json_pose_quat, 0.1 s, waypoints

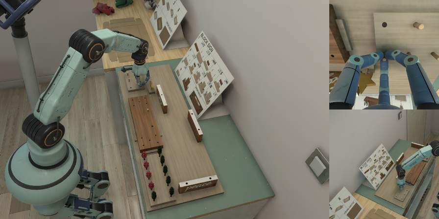R 422 350 52, 0 0 -100, 50 87 0, 6, tips 0 -10 146, 10 5 146, -10 6 146. Base. Camera 257 -720 1033, 18 64 -74, 97 -25 2
{"arm": {"position": [0.422, 0.350, 0.052], "rotation": [0.000, -0.259, -0.966, 0.000], "gripper": 0.006, "thumb": [0.000, -0.010, 0.146], "index": [0.010, 0.005, 0.146], "middle": [-0.010, 0.006, 0.146]}, "base": [0.000, 0.000, 0.000]}

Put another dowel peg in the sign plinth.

{"arm": {"position": [0.422, 0.350, 0.062], "rotation": [0.000, -0.255, -0.967, 0.004], "gripper": 0.000, "thumb": [0.000, 0.004, 0.138], "index": [-0.007, -0.004, 0.135], "middle": [0.007, -0.004, 0.135]}}
